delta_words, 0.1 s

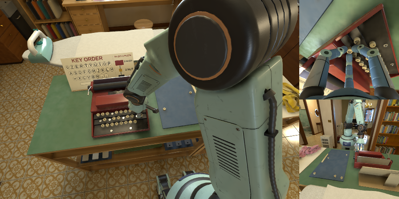R -57 619 357, -4 97 25, -84 11 -53, 13, tips 0 -13 147, 14 8 147, -12 7 147. Base. Head -8 56. Camera 1515, 0 83 56, 100 0 0

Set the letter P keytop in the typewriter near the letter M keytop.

R right 0 cw 1 close 1t500500500i500500500m500501500 B500500500 E500499
